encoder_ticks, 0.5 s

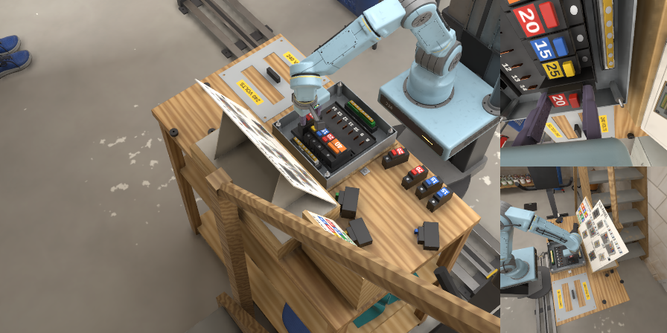R joints -13 26 -26 102 -3 63 53, 544 -57 101, 1 0 -100, 100 1 1, 43. Torso joints 452. Base. Camera 1255 812 1613, -27 -47 -84, -81 59 -6
1904,2348,1748,3212,2018,2767,2648,43,452,0,0,2048

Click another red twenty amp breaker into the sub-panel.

1904,2361,1753,3224,2038,2744,2655,33,452,0,0,2048
